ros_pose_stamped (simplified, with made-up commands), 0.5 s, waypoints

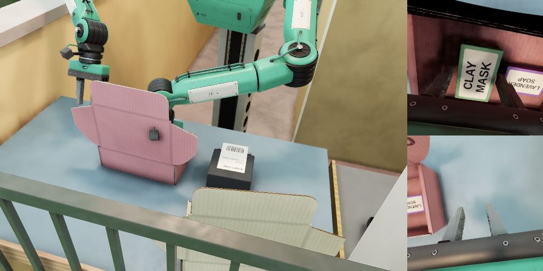R 670 -204 914, 41 7 -91, 18 -98 1, 36. L 662 69 815, -1 0 -100, 18 -98 0, 71. Base. Camera 1261 472 1461, -71 -32 -62, -45 89 6
right_pose: {position: {x: 0.6696, y: -0.2038, z: 0.9136}, orientation: {x: -0.973, y: -0.089, z: -0.213, w: 0.017}}
right_gripper: {position: 0.0358}
left_pose: {position: {x: 0.6615, y: 0.0693, z: 0.8153}, orientation: {x: 0.996, y: 0.088, z: -0.003, w: 0.000}}
left_gripper: {position: 0.0712}
base: {forward: 0.0000, left: 0.0000, turn_left: 0.000}

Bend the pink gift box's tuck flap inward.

right_pose: {position: {x: 0.6686, y: -0.2007, z: 0.9133}, orientation: {x: -0.972, y: -0.088, z: -0.217, w: 0.018}}
left_pose: {position: {x: 0.6617, y: 0.0681, z: 0.8989}, orientation: {x: 0.996, y: 0.088, z: -0.003, w: 0.000}}
base: {forward: 0.0001, left: 0.0001, turn_left: 0.000}
